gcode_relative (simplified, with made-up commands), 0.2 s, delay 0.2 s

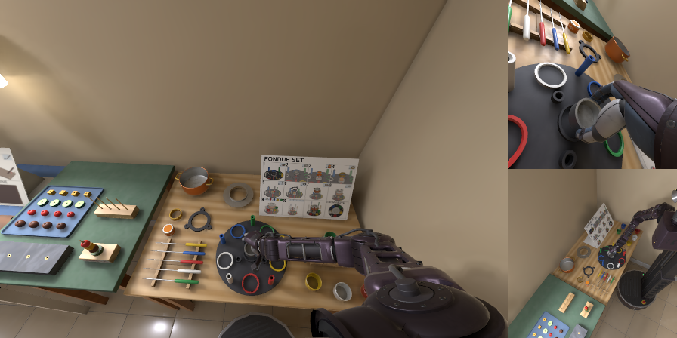R 393 -98 59, 0 0 -100, 91 42 -1, 52, tips 13 8 105, 20 73 105, 5 72 105, -9 35 47, -18 35 43. Base. Head -17 47. Camera 127 -26 824, 65 -20 -73, -29 -96 0

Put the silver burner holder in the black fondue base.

G91 G1 X0.0 Y-0.4 Z-3.8 A0.0 B0.0 C0.0 S36.9
